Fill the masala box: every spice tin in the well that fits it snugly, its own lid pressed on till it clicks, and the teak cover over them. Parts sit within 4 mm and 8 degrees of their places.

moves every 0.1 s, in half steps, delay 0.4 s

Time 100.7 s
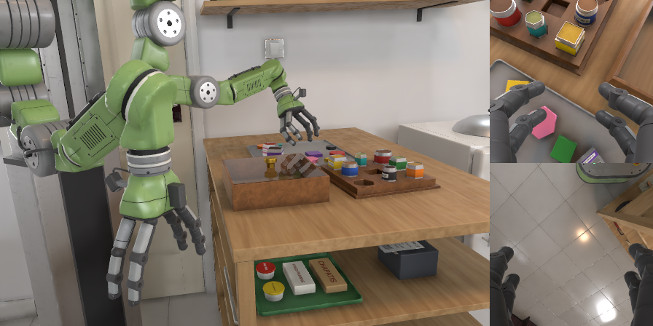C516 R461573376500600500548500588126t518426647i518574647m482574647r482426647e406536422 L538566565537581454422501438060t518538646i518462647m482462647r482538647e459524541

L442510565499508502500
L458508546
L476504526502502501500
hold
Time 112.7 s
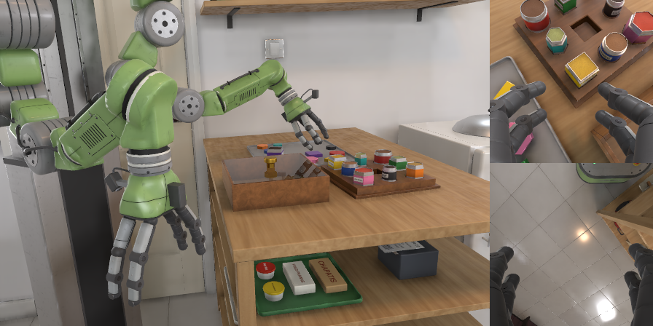C516 R461573376500600500548500588126t518426647i518574647m482574647r482426647e405535423 L546566550553581476459500409059t518537647i518463647m482462647r482538647e449531528

L431510564502486501500
L445512553502488501500
L463512540500492500500
L481506522500494500500
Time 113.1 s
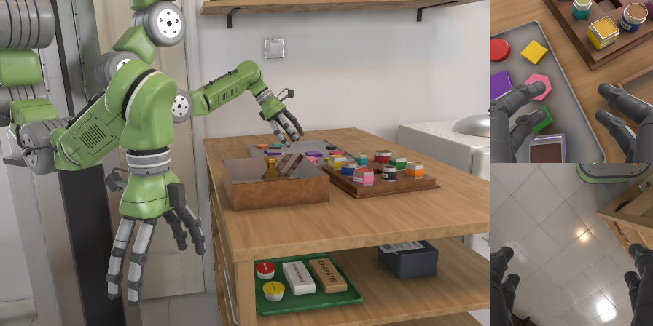C516 R461573376500600500548500588126t518426647i518574647m482574647r482426647e405535423 L529567565555581482470500405059t518537647i518463647m482462647r482538647e440531525

L494502508
hold
hold
L499518502
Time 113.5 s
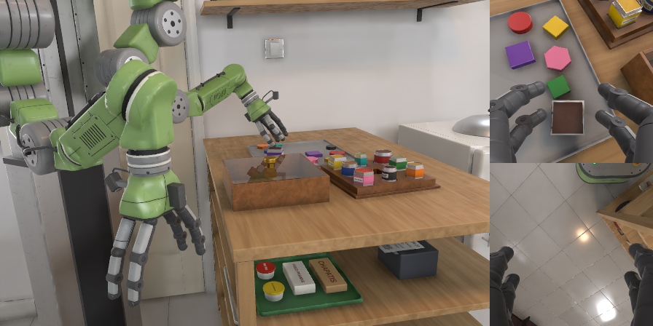C516 R461573376500600500548500588126t518426647i518574647m482574647r482426647e405535423 L519569575557581487478500403059t518537647i518463647m482462647r482538647e438531523

L499538502
L497542501
L499532502
L500516500
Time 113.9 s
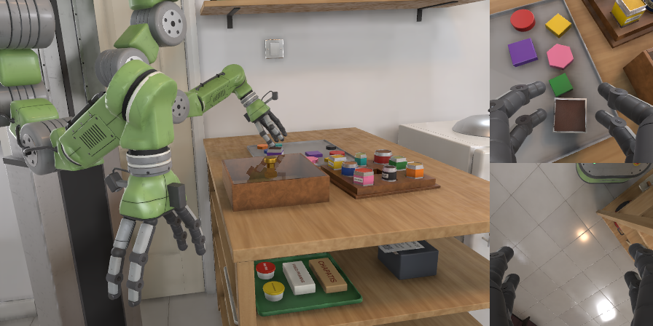C516 R461573376500600500548500588126t518426647i518574647m482574647r482426647e405535423 L519569576557581488479500402059t518537647i518463647m482462647r482538647e438531523

L498504499
hold
Lt500497500i500503500m500503500r500497500
Lt500495500i500505500m500505500r500495500
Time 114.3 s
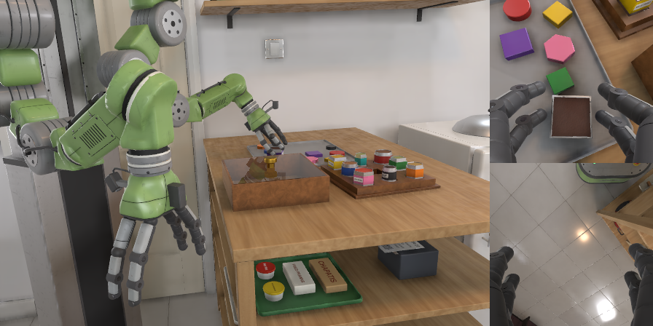C516 R461573376500600500548500588126t518426647i518574647m482574647r482426647e405535423 L520577576557582488478500402059t518537647i518463647m482462647r482538647e438534523

Lt500495500r500495500
Lt500495500i500505500m500505500r500495500
Lt500495500i500505500m500505500r500495500
Lt500496499i500505499m500505499r500495499
Lt500487496i500519495m500520495r500480495
